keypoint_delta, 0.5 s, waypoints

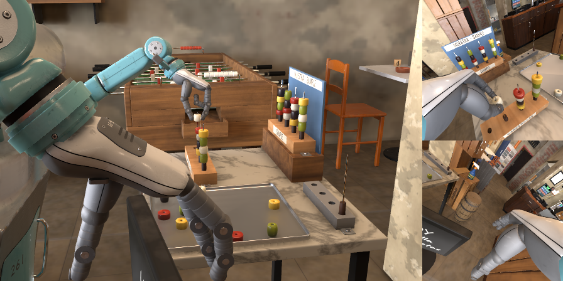R -56 216 319, 0 100 0, 100 0 9, 96, tips 15 -12 123, 21 106 124, 4 106 125. L -39 301 1149, 3 93 -37, -100 0 -8, 7, tips 17 -30 124, 16 -59 125, 7 -45 63. Base. Camera 447, 0 31 95, 100 1 0

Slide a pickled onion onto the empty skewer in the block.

R500500501 L501571500505501500491501499t499486496i502513495m500500500
